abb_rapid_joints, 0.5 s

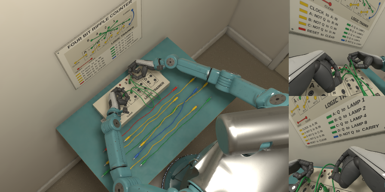R joints 51 14 -42 54 88 -32 13, 648 -31 115, 0 87 -50, 100 0 0, 0, tips 18 39 106, 19 53 107, 7 45 63. L joints 44 24 -47 72 81 -28 28, 603 42 113, 0 -87 -50, -100 0 0, 0, tips 17 -39 105, 19 -54 107, 6 -44 63. Torso joints 340. Base. Camera 151 345 1387, 27 -26 -93, -69 -73 0
T_ROB_R: MoveAbsJ [50.8,14.2,-42.1,53.7,88.0,-32.0,13.4], vmax, fine, tool0;
T_ROB_R: g_MoveTo 0.0;
T_ROB_R: Set_thumb [17.9,38.6,105.6];
T_ROB_R: Set_index [18.9,53.4,107.4];
T_ROB_R: Set_middle [6.7,44.6,62.9];
T_ROB_L: MoveAbsJ [44.4,23.6,-46.5,71.5,81.1,-28.1,27.6], vmax, fine, tool0;
T_ROB_L: g_MoveTo 0.0;
T_ROB_L: Set_thumb [17.2,-38.6,105.2];
T_ROB_L: Set_index [19.0,-53.5,107.1];
T_ROB_L: Set_middle [6.3,-43.9,63.2];
Set_torso [339.8];
Set_base [0.0,0.0,0.0];

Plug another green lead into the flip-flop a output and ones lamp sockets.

T_ROB_R: MoveAbsJ [50.8,13.0,-41.4,51.3,89.2,-32.2,10.4], vmax, fine, tool0;
T_ROB_R: Set_thumb [18.6,43.4,103.3];
T_ROB_R: Set_index [19.9,47.6,104.2];
T_ROB_R: Set_middle [6.7,44.7,63.0];
T_ROB_L: MoveAbsJ [44.1,23.0,-46.2,70.2,82.3,-27.8,25.6], vmax, fine, tool0;
T_ROB_L: Set_thumb [18.0,-43.2,103.0];
T_ROB_L: Set_index [19.9,-49.1,104.5];
T_ROB_L: Set_middle [6.3,-44.0,63.7];
Set_base [-0.1,0.0,0.0];
